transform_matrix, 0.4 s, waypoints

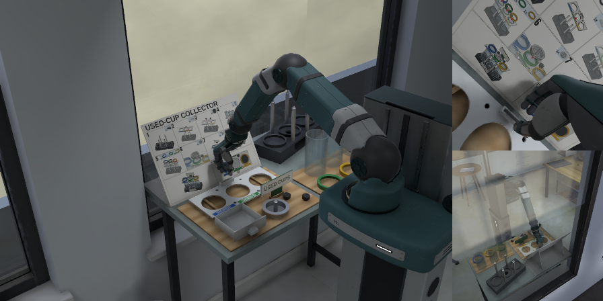R -45 -641 77, -6 15 -99, -6 -99 -14, 24, tips 15 27 124, 21 66 125, 4 66 125. Base. Camera 1018 549 1077, -58 -65 -50, -73 68 -3
matrix: 0.996 -0.062 -0.061 -0.045 -0.053 -0.988 0.147 -0.641 -0.070 -0.143 -0.987 0.077; gripper: 0.024; thumb: 0.015 0.027 0.124; index: 0.021 0.066 0.125; middle: 0.004 0.066 0.125
base: 0.000 0.000 0.000

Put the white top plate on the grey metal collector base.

matrix: 0.996 -0.063 -0.062 -0.045 -0.053 -0.988 0.142 -0.640 -0.070 -0.138 -0.988 0.036; thumb: 0.015 0.027 0.125; index: 0.021 0.067 0.125
